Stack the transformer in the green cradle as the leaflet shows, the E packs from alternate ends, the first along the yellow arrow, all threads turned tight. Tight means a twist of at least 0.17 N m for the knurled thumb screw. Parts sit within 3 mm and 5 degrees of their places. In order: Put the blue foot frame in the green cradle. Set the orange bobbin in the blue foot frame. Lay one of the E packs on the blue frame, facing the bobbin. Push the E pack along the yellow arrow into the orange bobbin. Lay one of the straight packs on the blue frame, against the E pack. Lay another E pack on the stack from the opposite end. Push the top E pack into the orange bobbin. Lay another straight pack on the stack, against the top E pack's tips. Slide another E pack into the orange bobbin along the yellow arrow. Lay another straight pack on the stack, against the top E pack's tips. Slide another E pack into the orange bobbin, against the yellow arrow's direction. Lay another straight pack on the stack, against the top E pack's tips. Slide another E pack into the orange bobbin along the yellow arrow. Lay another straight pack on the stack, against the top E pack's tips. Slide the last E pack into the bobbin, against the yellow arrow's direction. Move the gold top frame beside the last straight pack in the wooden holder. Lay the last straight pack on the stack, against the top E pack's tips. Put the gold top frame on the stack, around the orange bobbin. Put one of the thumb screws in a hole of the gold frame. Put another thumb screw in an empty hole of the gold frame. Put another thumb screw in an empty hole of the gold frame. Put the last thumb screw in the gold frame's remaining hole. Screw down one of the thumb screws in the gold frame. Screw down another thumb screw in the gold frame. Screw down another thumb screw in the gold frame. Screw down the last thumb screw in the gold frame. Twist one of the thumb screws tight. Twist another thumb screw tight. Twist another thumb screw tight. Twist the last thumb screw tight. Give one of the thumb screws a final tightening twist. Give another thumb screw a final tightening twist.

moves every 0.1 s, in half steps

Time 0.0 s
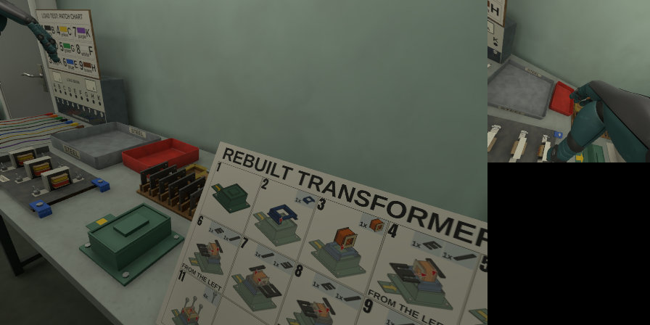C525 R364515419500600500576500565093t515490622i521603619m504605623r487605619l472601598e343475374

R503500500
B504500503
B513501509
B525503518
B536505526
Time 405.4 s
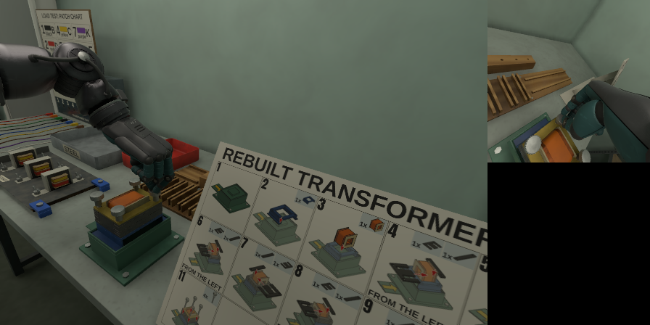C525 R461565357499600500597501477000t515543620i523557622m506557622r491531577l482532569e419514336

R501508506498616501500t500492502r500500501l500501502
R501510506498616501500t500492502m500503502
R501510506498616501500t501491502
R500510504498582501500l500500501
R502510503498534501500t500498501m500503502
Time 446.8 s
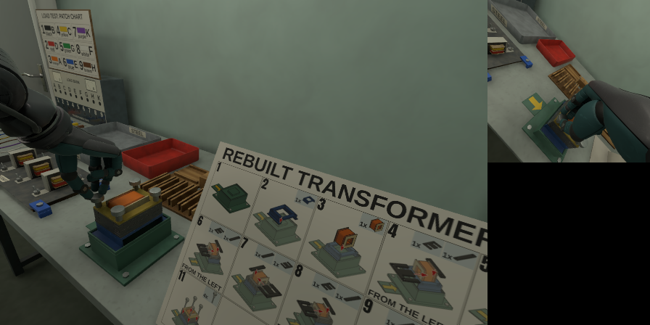C525 R436564348500600499524501597006t515537622i524558622m506558623r491531578l482533570e413513303

R506500501503386501500
R506500501501388502500
R504504502502422503500
R504510502502472503500
R500510500499534503500
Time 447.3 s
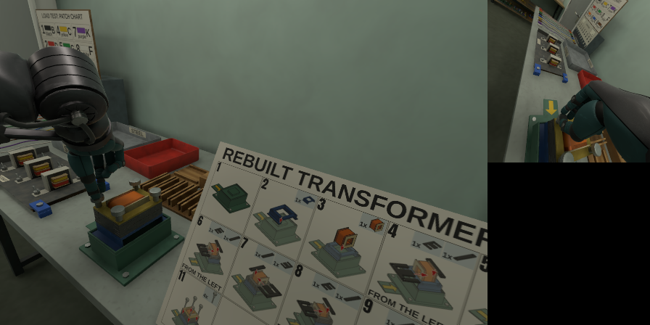C525 R437565348500600501463499593006t515537622i524558622m506557622r491531578l482533570e432514307

R500508500498586501500m500501501
R499508498498610501500
R501510497498616501500m500501502
R502510499498614501500
R503510501500608500500
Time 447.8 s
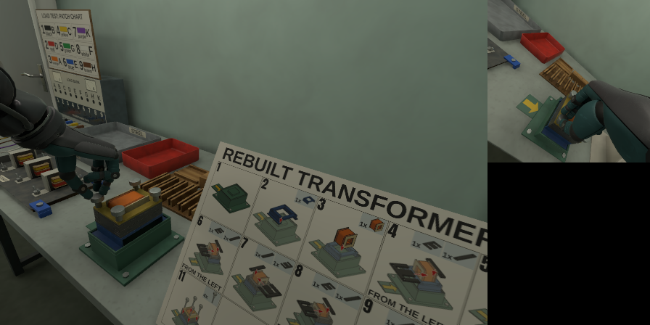C525 R436565348499600500560500580007t515537622i524558622m507559623r491531578l482533570e409514304

R503512501500606500500
R502512499498610501500
R502512499497614499500m499500501
R503512501496616500500
R503512501497616502500
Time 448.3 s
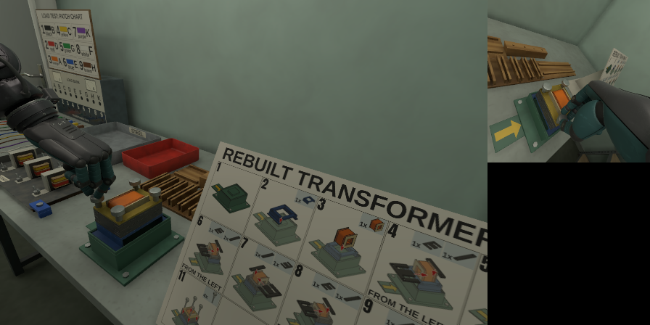C525 R436565349500600500599500488006t515537622i524558622m506557622r491531578l482533570e396514323

R503510501498618501500
R503510501498618501500
R501510502499616503500m500502502
R501506502498590504500
R499500503497544502500m500503502
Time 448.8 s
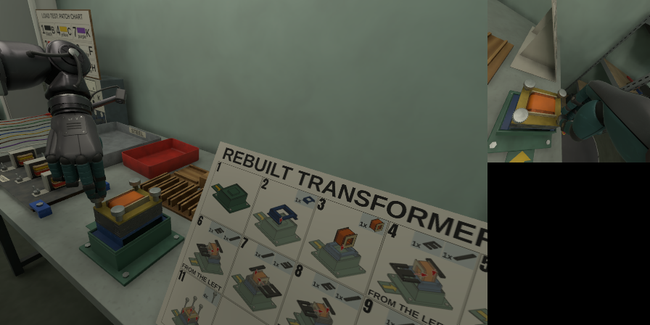C525 R437564349500600500549500413006t515537622i524558622m506557623r491531578l482533570e407514348

R498498501
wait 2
Rm500499499
hold
R503498501501488502500t500497500i500503501m500502499
R503498501500468500500t500494500i500506501m500506499
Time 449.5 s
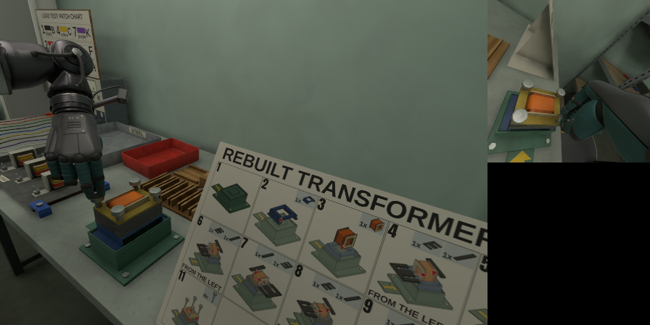C525 R436564349499600500550501414007t515537622i524559622m506558623r491531578l482533570e408514349

R502500499500440500500t500491500i500509501m500510500
R501500497502412499500t500490500i500510501m500510500
R501498497502398499500t500493500i500507500
R501498497500394500500m500503500
R503502498502404499500
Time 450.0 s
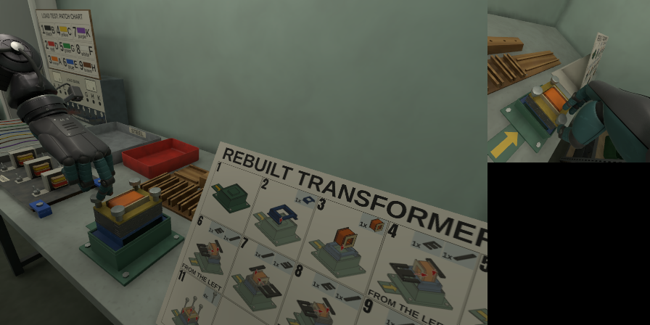C525 R436564349499600499597501477029t515526622i524570623m506570623r491531578l482533570e397513330

R503510498502422499500
R502516499502448499500
R502518499502476499500
R502516499
hold
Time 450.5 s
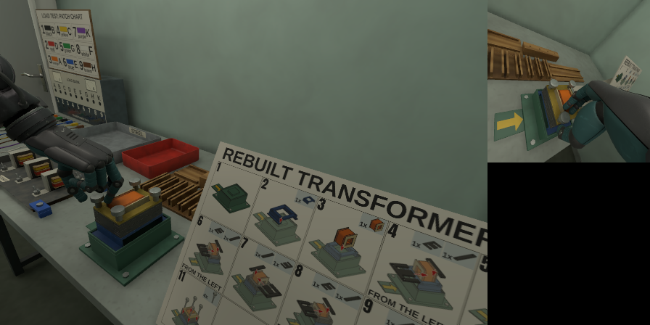C525 R436567348500600499598500518030t515525622i524570623m506570623r491531578l482533570e397516318

hold
Rt500503500i500498500m500498500
Rt500506500i500495500m500495500
Ri500495500
Rt500505500i500495500m500495500
Rt500504500i500495500m500495500
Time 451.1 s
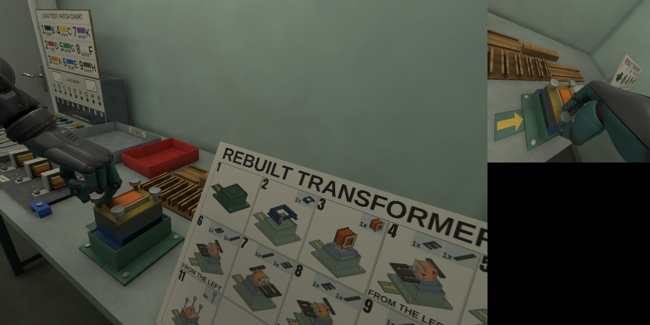C525 R436568348500600499598500518019t515531622i524565623m506565623r491531578l482533570e396516318

Rt500504500i500494499m500495500
Rt500499500i500499500m500495500
Rt500505498i499497499m500498499
Rt501515494i498492498m500494497r500499497l501499498
Rt503524490i498487497m499490495r500499496l501499496
R503500501500504500500t502519493i498490498m499491496r500499496l502499496
R501500502500528500500r500499496l502500496
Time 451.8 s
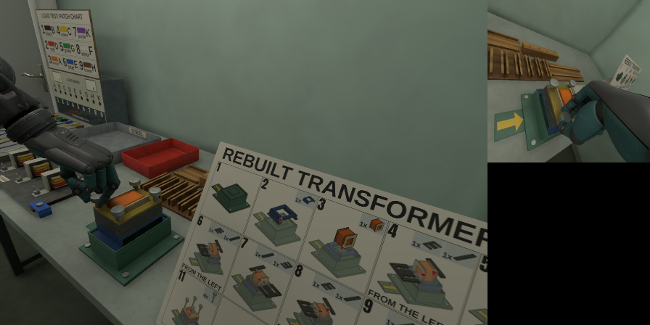C525 R436568348500600500599500517013t515533622i524562623m506561622r492530575l482532567e396516319

R501502502501552502500r500499496l502500496
R501502502501562502500t504519493i499490498r500499496l501499496
R501502502498564501500t506518493i499491498r500499496l501499496
R502502503497564499500r500499496l500499496
R502502503498562501500t509521492i498491498m500490496r500499496
